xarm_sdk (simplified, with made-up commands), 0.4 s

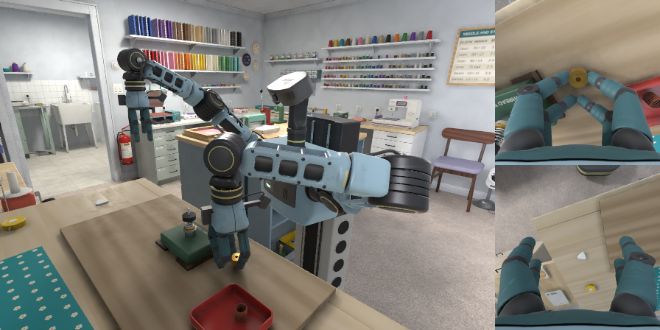R 522 -204 209, 0 0 -100, 0 100 0, 112, tips 19 -66 131, 19 66 131, -19 66 131, -19 -66 131. L 437 296 35, 0 0 -100, 6 100 0, 20, tips 18 19 131, 19 -17 131, -19 -8 127, -19 7 127. Base. Camera 618 721 384, -44 -84 -31, -89 46 1
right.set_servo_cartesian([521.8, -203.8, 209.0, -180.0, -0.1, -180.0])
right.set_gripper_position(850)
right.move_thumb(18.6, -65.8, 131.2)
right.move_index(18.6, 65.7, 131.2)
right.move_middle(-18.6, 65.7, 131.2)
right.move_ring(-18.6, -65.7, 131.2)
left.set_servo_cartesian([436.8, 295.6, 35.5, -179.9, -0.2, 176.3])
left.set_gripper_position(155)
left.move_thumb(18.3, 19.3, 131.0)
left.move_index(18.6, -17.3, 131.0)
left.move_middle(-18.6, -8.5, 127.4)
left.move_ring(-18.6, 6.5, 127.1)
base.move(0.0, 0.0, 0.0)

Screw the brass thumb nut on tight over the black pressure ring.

right.set_servo_cartesian([521.6, -203.7, 209.2, -180.1, 0.0, -180.0])
left.set_servo_cartesian([461.8, 259.9, 112.5, -179.8, -0.3, 199.6])
left.set_gripper_position(41)
left.move_thumb(18.3, 9.4, 128.0)
left.move_index(18.6, -2.8, 126.0)
left.move_middle(-18.6, -5.9, 126.6)
left.move_ring(-18.6, 3.8, 126.3)
